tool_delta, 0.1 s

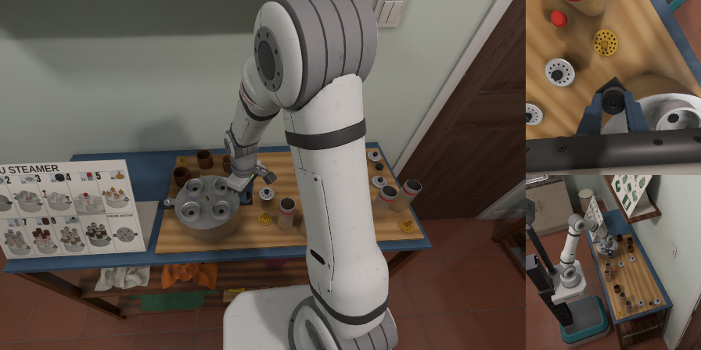R -51 630 448, 0 100 0, -50 0 -86, 26. Base. Camera 753, 0 77 64, 100 0 0

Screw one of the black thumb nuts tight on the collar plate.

R500500500500500512488 B500500500
